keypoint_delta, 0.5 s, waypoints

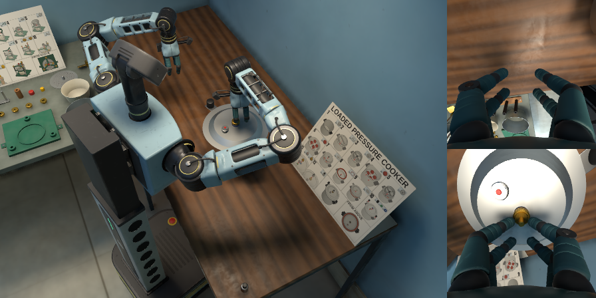R 60 1045 980, 8 100 0, -6 0 100, 19, tips 19 -17 131, 19 18 131, -19 17 131, -19 -17 131. L -210 1049 1256, 0 100 0, 28 0 -96, 39, tips 18 28 131, 19 -28 131, -19 -27 131, -19 27 131. Base. Camera 1282, 0 78 62, 100 0 0

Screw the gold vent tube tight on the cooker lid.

R493500507518500547458500489t500500500i500500500m500500500 L501500499500500496497499505i500500500m500500500r500500500 B500500500
